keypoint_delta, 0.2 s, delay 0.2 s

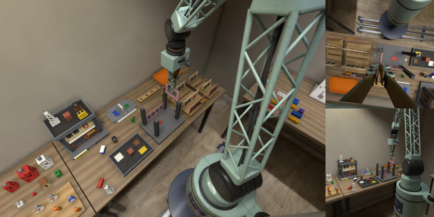R 62 669 649, 0 100 0, -71 0 -70, 5. Base. Camera 930, 1 80 60, 100 -1 0

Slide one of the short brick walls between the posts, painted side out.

R500509500497500497503500503 B500500500
